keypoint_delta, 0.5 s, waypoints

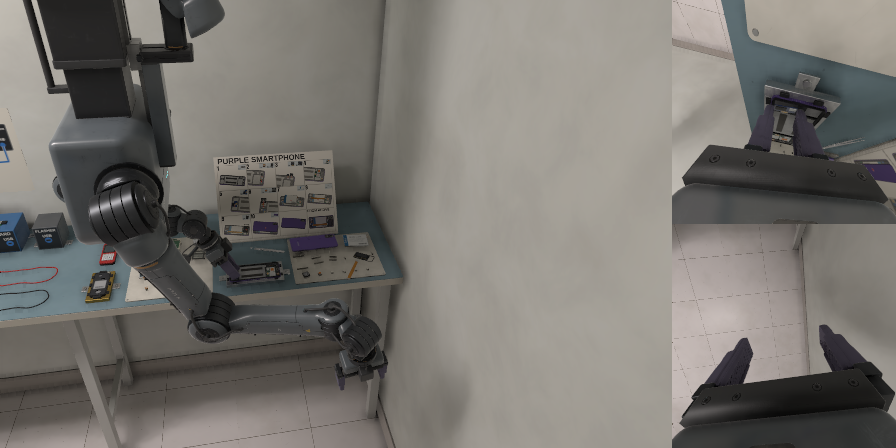R 95 1050 859, 6 97 25, 96 -13 26, 94. L -289 1072 1285, 49 87 2, -19 9 98, 29. Base. Camera 1106, 2 56 83, 100 -3 0

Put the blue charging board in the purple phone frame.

R500500500 L505492493492501507491508515 B500500500
